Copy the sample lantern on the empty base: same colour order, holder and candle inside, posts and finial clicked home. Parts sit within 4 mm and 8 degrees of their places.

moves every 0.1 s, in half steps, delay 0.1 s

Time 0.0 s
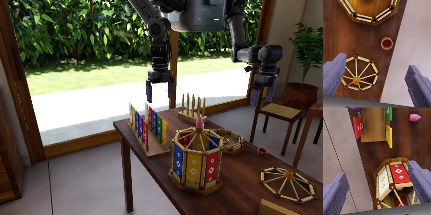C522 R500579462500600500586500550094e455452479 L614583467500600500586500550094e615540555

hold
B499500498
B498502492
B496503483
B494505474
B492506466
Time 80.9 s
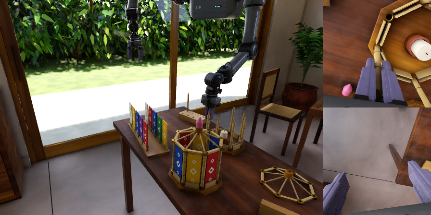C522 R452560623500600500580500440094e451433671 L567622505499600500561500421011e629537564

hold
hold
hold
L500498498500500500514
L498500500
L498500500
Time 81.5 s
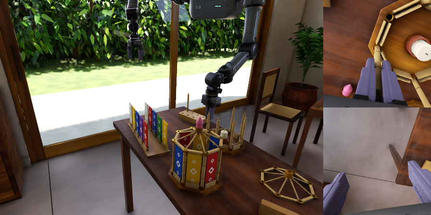C522 R452560623500600500580500440094e451433671 L567621506499600500561500421011e629537564

hold
hold
hold
L502502500
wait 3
L500472500
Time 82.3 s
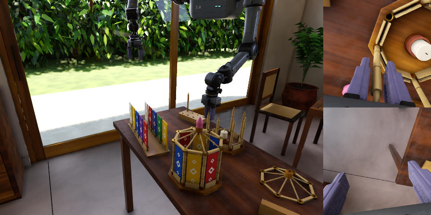C522 R452560623500600500580500440094e451433671 L567621506499600500561500421025e629537564

L500440500500500500504
L500416502
L497404508500498500500
L490416535500496500500
L481442568500492498500
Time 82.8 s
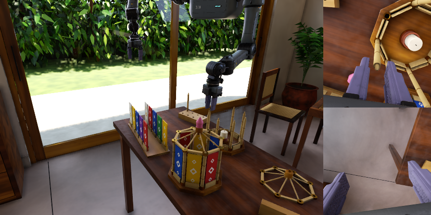C522 R452560623500600500580500440094e451433671 L567604506499600500561500421029e628538571

L477476592500490498500
L472502602500490500500
L471512608502490500500
L471512608502490500500
L471512606500490500500
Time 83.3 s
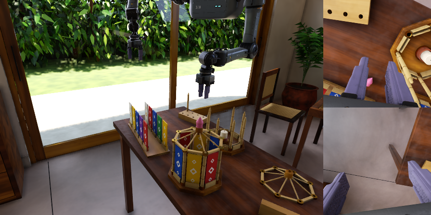C522 R453560623500600500580500440094e451433671 L560598530500600500568500427029e636537579

L471514606500490500500
L469512605502490500500
L469512605502490500500
L471512606502490500500
L474512602500490500500
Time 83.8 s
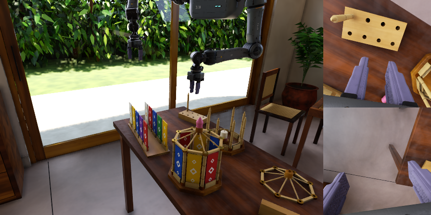C522 R452560623500600500580500440094e451433671 L552601560500600500575500434029e640537576

L475510586500492502500
L481508564502494502500
L490504535502496500500
L497500512
hold
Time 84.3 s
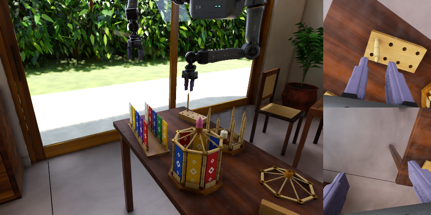C522 R452560624500600500580500440094e451433671 L546604580500600500580500440029e636537573

hold
L502524500
L502550498
L500570498
L498576500
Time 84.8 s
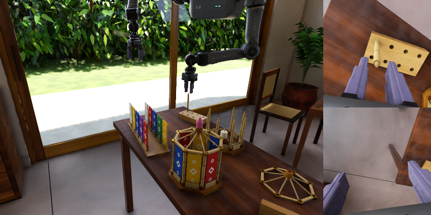C522 R452560623500600500580500440094e451433671 L547609580500600500580500440029e635537574

L500560500
L500538500500500500471
L500524498
L500514500
L500506500
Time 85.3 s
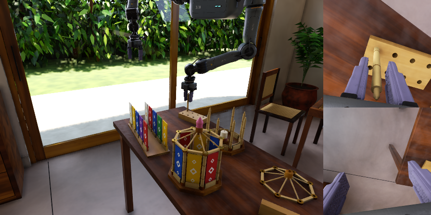C522 R452560623500600500580500440094e451433671 L546624580500600500580500440029e631538574

hold
hold
hold
hold
L500484500
L502462500
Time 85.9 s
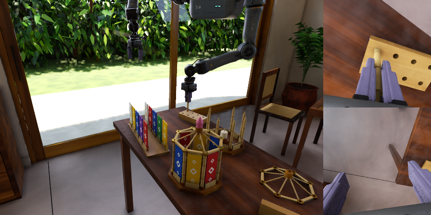C522 R452560623500600500580500440094e451433671 L546625580500600500580500440011e631538574

L502434498
L505418492
L520430466500500500500
L537454435
L547484414
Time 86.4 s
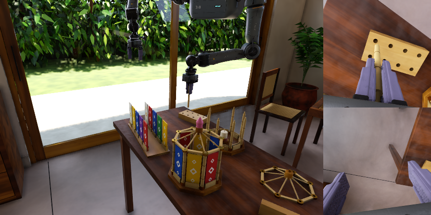C522 R452560624500600500580500440094e451433671 L548608577499600500580500440011e638537574

L549506411
L549514409
L550512407
L550512407
L552514407
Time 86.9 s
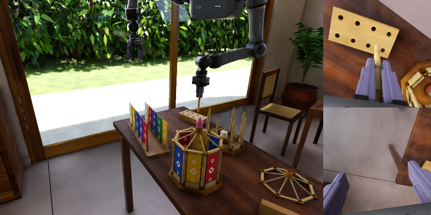C522 R452560623500600500580500440094e451433671 L562608552500600500580501439011e646536580

L552514407
L550512407e484502500
L548512406e479504490
L547512408e477506486
L542510426e480506484
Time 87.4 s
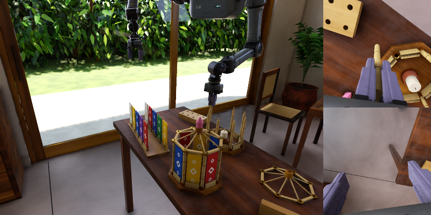C522 R452560623500600500580500440094e451433671 L576611526500600500580500439011e643536582

L532508445
L515504469
hold
hold
L502500502
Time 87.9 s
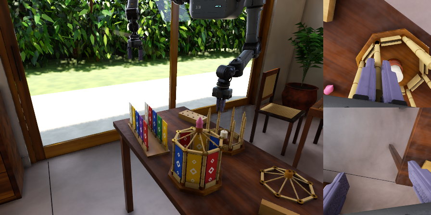C522 R452560623500600500580500440094e451433671 L583613514500600500580500440011e640537579

L502502500
L500514502
L500528504
L502530502
L502526500
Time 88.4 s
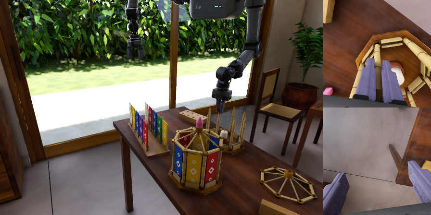C522 R452560623500600500580500440094e451433671 L583616514500600500580500439011e641537578

L498522500
L500520500
L500518500
L500516500
L502516502
